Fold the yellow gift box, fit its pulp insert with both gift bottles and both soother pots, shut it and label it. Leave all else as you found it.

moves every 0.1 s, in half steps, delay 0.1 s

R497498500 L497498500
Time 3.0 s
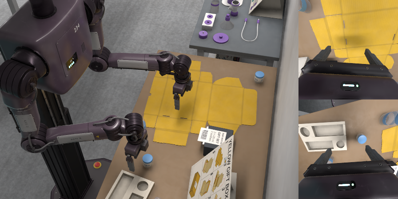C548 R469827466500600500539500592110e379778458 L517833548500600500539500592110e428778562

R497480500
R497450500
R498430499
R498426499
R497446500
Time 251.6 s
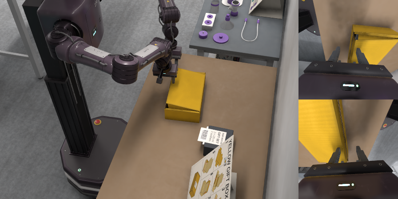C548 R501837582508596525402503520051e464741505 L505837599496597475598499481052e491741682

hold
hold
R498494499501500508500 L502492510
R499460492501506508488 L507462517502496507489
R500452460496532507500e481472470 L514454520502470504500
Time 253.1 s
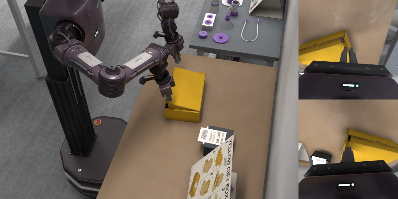C548 R503832545522597497493504600000e451740488 L516832610521597494549495587007e491741683

R501542493500532497500e514526512 L504536493497458495500
R500528500498514499500e512516511 L501524496497478497500
hold
hold
hold
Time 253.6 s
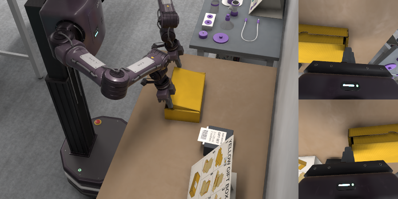C548 R504839542524597490521504598000e453744490 L518839609526597500518495598000e493745677

hold
L498500499
R500500503
R502500504 L500502500
hold
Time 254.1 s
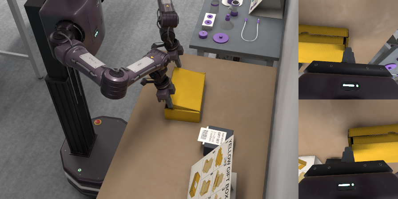C548 R504839542524597490521504598000e453744490 L518839609526597499518496598000e493745677

hold
hold
R527504473487504502500 L533504513514496496500
R555512450476506503500 L568510525527492494500
R561526452476504503500 L575524521525494495500
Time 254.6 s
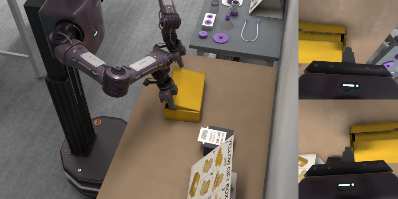C548 R509840539523596484523511597000e455744492 L523840611528596507516488598000e494745675

R554536465482504503500 L562536511515496498500
R543544482e528518543 L546544503508498497500
R531544495e519520533 L531546495
R514528499 L514528496
hold
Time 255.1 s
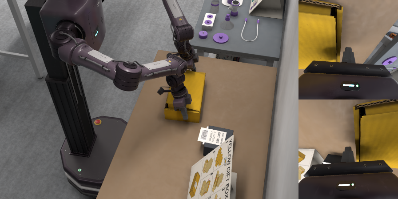C548 R521851532520594473525521594000e463748504 L537851612529594518513478597000e496750662

hold
hold
hold
L500500500
R493478508506498502500 L497484495492500509500
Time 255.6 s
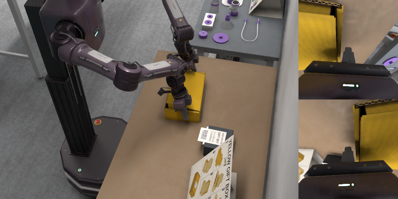C548 R522851532521594473525521595000e463749504 L537851612530594518513478597000e496750661

R486440517517496507500 L493454486478504526500
R475422534523496510500 L493450478470506532500
R467432556524496513500 L490478472472506529500
R462450573521496513500 L491502476482504521500
R460468585519498511500e511492515 L495510488e501506490
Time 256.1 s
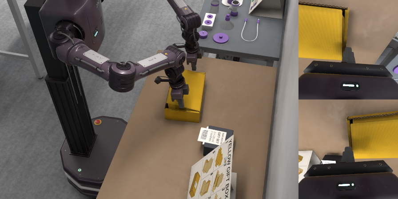C548 R516836542514599491520507598000e459743498 L536844606508600497519501598000e495748668

R458480591516498512500 L497512497497500503500e502502489
R456482589515498510500 L497510500
R467496575512500508500 L496512502
R482524545506500505500 L496510505
R496530520 L496510507
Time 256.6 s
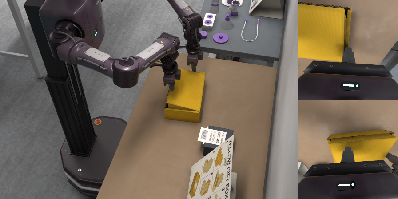C548 R506833564505600504519495598000e462743503 L536845605506600494519504598000e495749667

R499516504 L498510509
R500506500 L496510510
R498510499 L498510509
R499514502
R500520500 L498510509
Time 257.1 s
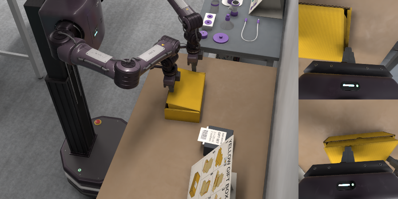C548 R506837565504600504519495598000e463746505 L536845605506600494520505598000e495749668

R500526500
R500532500
R500534500
R500534500
hold
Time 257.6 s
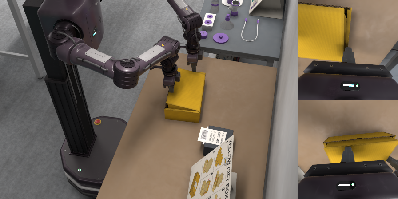C548 R506837565504600504519495598000e463747505 L536845605506600494520505598000e495749668

hold
L498502506
L492488503
L471464506499500502500
L448442505493500505500
L429454493492500506500
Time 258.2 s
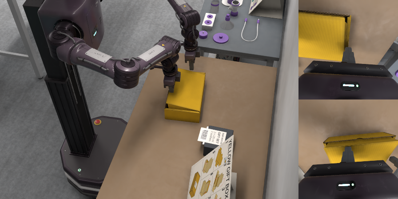C548 R506837565503600504519495598000e464747505 L531840606505600493519506598000e495748670

L421476481493500505500
L429498478495500506500e495500514
L446510479496500505500
L472516489
L493518496
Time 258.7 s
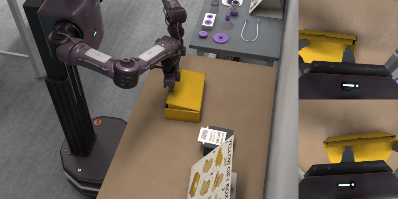C548 R506837565504600504519495598000e464747505 L513836602501599488519512597000e493747678

L502518501
L502522501
L502524501
hold
hold
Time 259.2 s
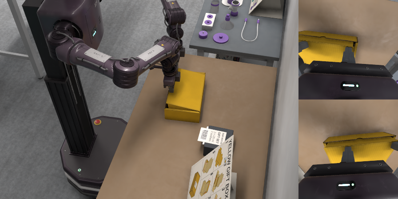C548 R506837565504600504519495598000e464747505 L513837602501599487519512597000e493748677

R502508501 L502504501
R501486493501502498500 L505490504497498500500
R504482456502508491500e470488452 L518488519491482498500
R503486415503512484500e448486425 L529492533484462494500
R499492395505514483500e434492418 L532496539481456491500
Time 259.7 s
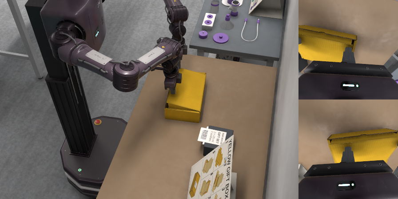C548 R508835558507600505522494597000e461746501 L517836604503599483509516598000e492747681

R502498398506514484500e430498425 L531504538483458493500
R507528434505510488500 L521526518487472497500
R510552474501506493500 L508548497494488500500
R507546498500504497500 L504540490
R502524507 L499522492
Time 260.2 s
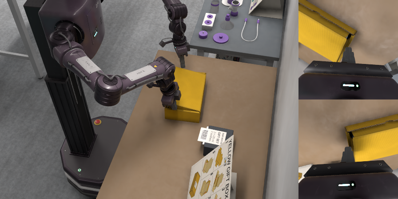C548 R509842540519598507530488594000e447747486 L522842609511596475484527595000e485752692

R496508510 L495508493
R496500510 L494500492
R499498510 L494498489
R501498511 L495498488
L495498490498500499500
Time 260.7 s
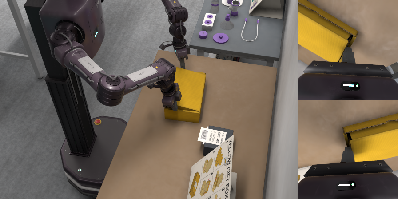C548 R509844542519598506531488594000e449749487 L522844607512596475484527595000e486754690

hold
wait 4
L497498495
hold
hold
hold
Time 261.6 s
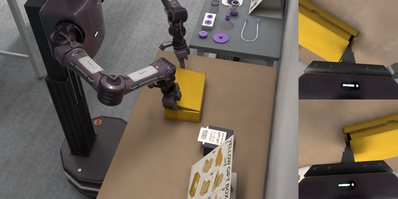C548 R510844542519598506531488594000e449749487 L522844607513596475484527595000e486754690

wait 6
L497498495
hold
hold
hold
hold
hold
L497498492
hold
hold
hold
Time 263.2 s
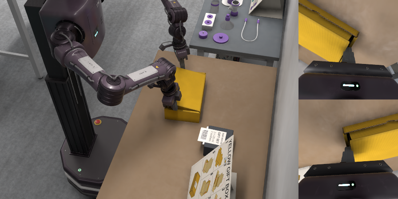C548 R510844542519598506531488594000e449749488 L522844607513596475484527595000e487754689

hold
hold
hold
hold
hold
hold
L497500492
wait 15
L495498490496500502500
hold
R501498508
hold
hold
hold
hold
hold
hold
hold
hold
R499498510 L496498489
hold
hold
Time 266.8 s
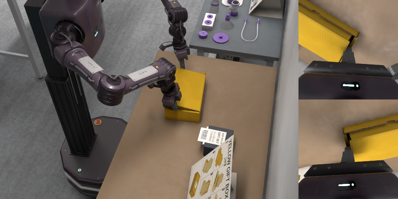C548 R510844542519598505531489594000e449749488 L522844606512596475484527595000e487754689

R501498511
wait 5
L495498488
hold
hold
R499498513
L495498488494502500500
Le502498494
hold
hold
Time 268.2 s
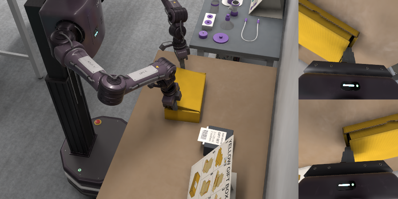C548 R510844542519598505531489594000e449749488 L522844606512596474484528595000e486754690

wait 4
L495498488
R501496514 L495498488494500500500
hold
hold
hold
L496498486
hold
hold
hold
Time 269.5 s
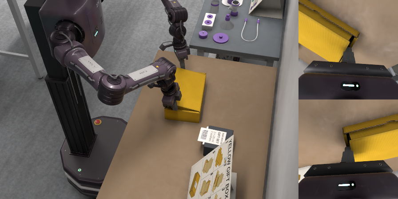C548 R510844542519598505531489594000e450749488 L522844606512596473484529594000e486754690

L493498486494502500500
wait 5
L495498485
R502496515
hold
hold
R501496508 L497498492
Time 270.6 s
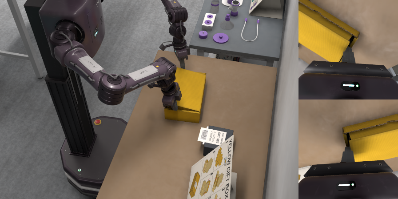C548 R510844543518598505531489594000e450749488 L522844606512595472484529594000e486754690

R499496502 L497498497
R498496499 L497498500
R497498497 L497498503497500500500
R497498497 L496498505
R495496496 L498498506
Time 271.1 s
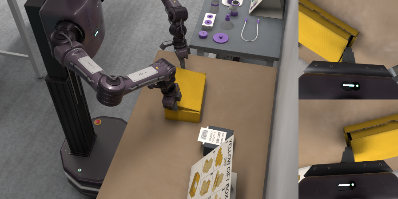C548 R510844542519598506531488594000e449749487 L522844607511595471484531594000e485754691

R497494492 L501496508
R494488489500498500500 L501490514500502500500
R486460504498494506500 L506474527503512497500
R482434527497488513500 L510458538507522492500
R487446560497488513500e545470540 L511450542508528491500
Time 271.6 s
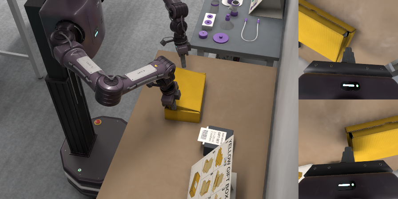C548 R508838541516599506528489595000e447747486 L524840612511595471491530595000e484752694

R493476587496492510500 L511454539509526492500e496470510
R497492598496494510500 L507472525507516495500e500476503
R498496594496494510500
R498512572499494507500
R499524547
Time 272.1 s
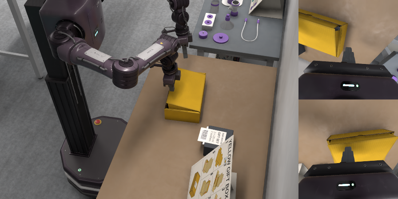C548 R507833565505600504521495598000e462743502 L526833619512596474507525597000e482746698

R497526521
R498518506500500500500
R498516499
R498524499
R498530499
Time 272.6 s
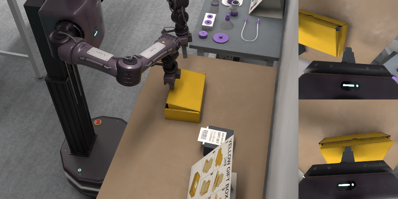C548 R507837569504600504521495598000e465746508 L525833618512596474507525597000e482746698

R500534497
R500534497
R500534497
hold
hold
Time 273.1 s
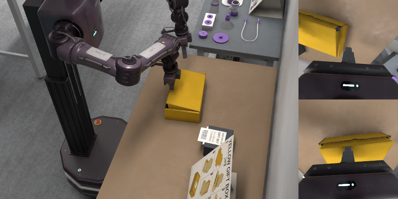C548 R507837569504600504521495598000e465747508 L525833618512596474507525597000e482746698

hold
hold
hold
L504498501
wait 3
L480500472503508505500
L458502445508518509500
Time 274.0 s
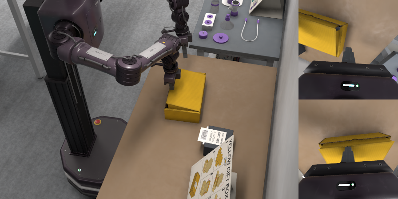C548 R507837569503600504520495598000e465747508 L526833618512596474507525597000e482746698

L452502434509522511500
L456504438509520511500
L470514455506512508500
L486524474
L496524489e507504483
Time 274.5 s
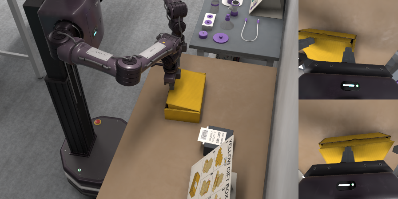C548 R507837569503600505521495598000e465747508 L515834604500598480520519596000e490748684

L500518497500502500500
L503516500
L503520500
L503522500
hold
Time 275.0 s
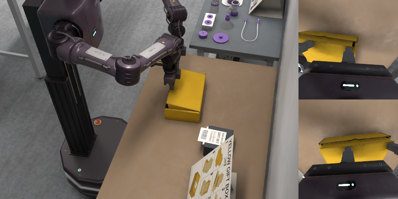C548 R507837569504600504520495598000e465747508 L514837602499598480521519596000e491748682

hold
R498508499 L503504500
R499486492 L507488504501500498500
R500482455498500496500 L532486528512498489500
R499484414495500493500 L556492552523496480500
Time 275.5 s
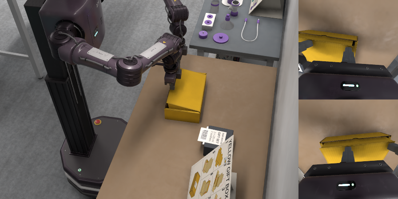C548 R508836567504600504520495598000e465746508 L516836603500598482521517596000e491748682

R497488394494500492500e462480440 L567508545530496475500
R501494392491500492500 L570528532534496474500e523496435
R516510400487502491500 L565542517531496474500e522504423
R532526411481504491500 L557548505525496477500e516518424
R547544435472504489500 L535556499517496483500e510530434
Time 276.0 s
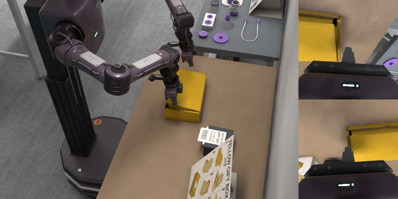C548 R510836540511599495521503598000e455742493 L534842612522597510518486597000e495746671

R553556461468504488500 L520550496509496487500e504530453
R540560485475504489500 L507528498505498491500e501518474
R524554500482502490500 L499510502501500496500e501506487
R507532504490502494500 Le500504497
hold
